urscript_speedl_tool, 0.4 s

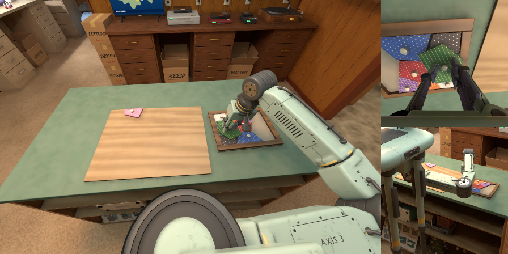R 169 485 395, -10 98 19, -99 -9 -6, 31. Base. Head -5 51. Camera 542, 0 78 63, 100 0 0

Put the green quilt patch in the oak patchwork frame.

speedl(in_tool([0.000, 0.000, 0.000, 0.00, 0.00, 0.00]), a=5)
rq_move(230)
set_base([0.000, 0.000, 0.000])
set_head([0.00, 0.00])
